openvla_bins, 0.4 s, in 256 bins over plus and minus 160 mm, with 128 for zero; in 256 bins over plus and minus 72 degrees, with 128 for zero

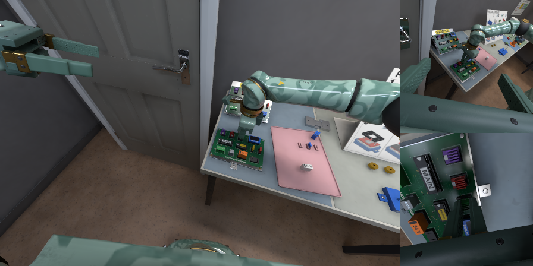R 165 2 588, 1 62 79, 31 -75 58, 12. L -212 -141 287, 88 -1 47, 37 62 -69, 110. Base. Camera 513, 0 -61 -79

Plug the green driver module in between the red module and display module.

127 126 126 128 128 128 50 128 128 128 128 128 128 255 128 128 128
